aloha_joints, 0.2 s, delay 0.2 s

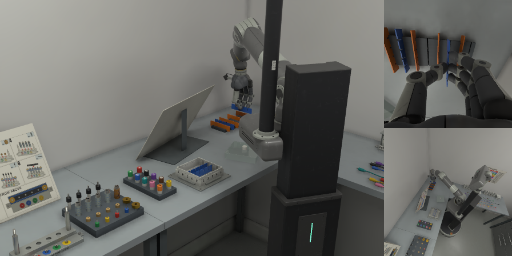R joints -10 62 -28 66 8 61 23, 775 -88 92, 8 -10 -99, 54 -83 12, 0, tips 0 -11 175, 30 9 178, 0 9 177, -30 10 177. Torso joints 857. Camera -1583 871 976, 89 -26 -37, -28 -96 1
[-0.176, 1.083, -0.493, 1.155, 0.141, 1.072, 0.393, 0.00, 0.000, -0.011, 0.175, 0.030, 0.009, 0.178, 0.000, 0.009, 0.177, -0.030, 0.010, 0.177, 0.857]

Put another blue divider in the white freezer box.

[-0.247, 0.846, -0.425, 1.591, 0.168, 0.811, 0.245, 0.00, 0.000, 0.003, 0.168, 0.030, 0.000, 0.175, 0.000, 0.002, 0.175, -0.030, 0.002, 0.175, 0.856]
